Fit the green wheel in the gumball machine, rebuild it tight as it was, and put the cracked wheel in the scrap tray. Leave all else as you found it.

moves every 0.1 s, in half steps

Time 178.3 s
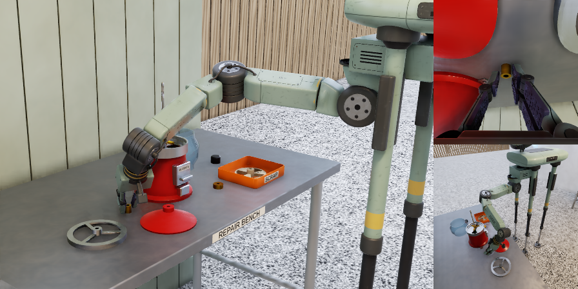C517 R448652608477582552408500460018e515575645

hold
hold
hold
hold
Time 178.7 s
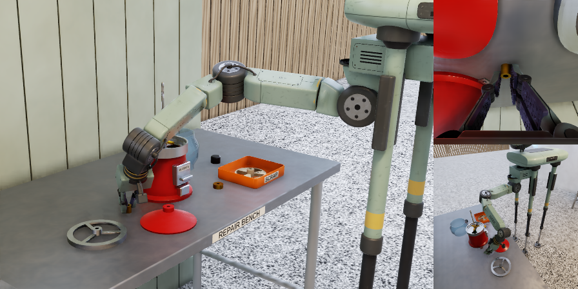C517 R448652608477582552409500460016e515575645

hold
hold
hold
R500478500
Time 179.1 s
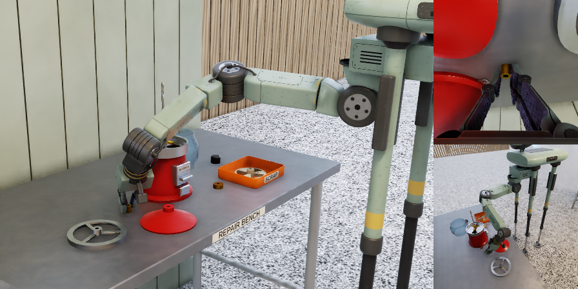C517 R448652608477582552409500460016e515575645

R501452502500498500500
R504420511500490500500
R507400521500482500500
R512388530500476500500
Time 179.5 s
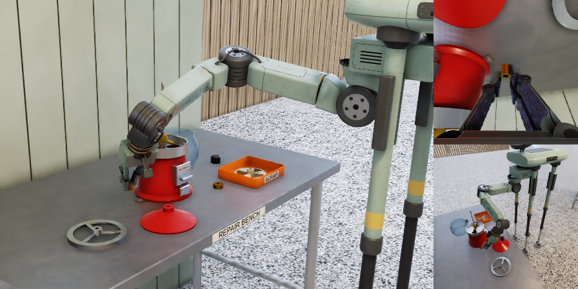C517 R450633611472582550413500451016e519566650

R514380535500470500500e550428565
R518382538500466500500e558436569
R518384540500464500500e564444567
R517384543502464499500e562470569
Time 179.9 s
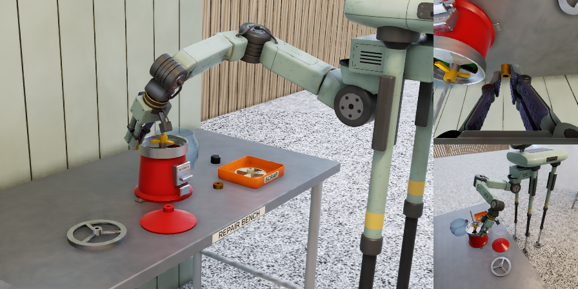C517 R454607620459582540429499430016e531551665

R519384542502464499500e563478565
R520386544500464500500e560494564
R520386546500464500500e559502560
R525388553500462500500e564496556
